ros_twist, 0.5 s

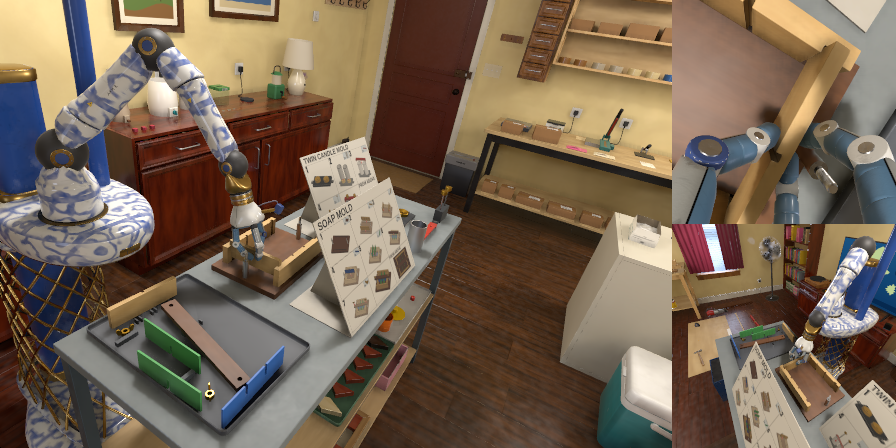R 489 237 919, 34 2 -94, 6 -100 0, 14, tips 0 -11 148, 13 11 147, -13 10 147. Base. Camera 1097 -512 1549, -40 79 -47, 85 51 13

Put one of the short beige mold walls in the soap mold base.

twist: {linear: {x: 0.000, y: 0.001, z: -0.026}, angular: {x: 0.00, y: 0.00, z: 0.00}}
gripper: {position: 0.000}
thumb: {thumb_x: 0.000, thumb_y: 0.000, thumb_z: 0.000}
index: {index_x: 0.000, index_y: 0.000, index_z: 0.000}
middle: {middle_x: 0.000, middle_y: 0.000, middle_z: 0.000}
cmd_vel: {linear: {x: 0.000, y: 0.000}, angular: {z: 0.000}}
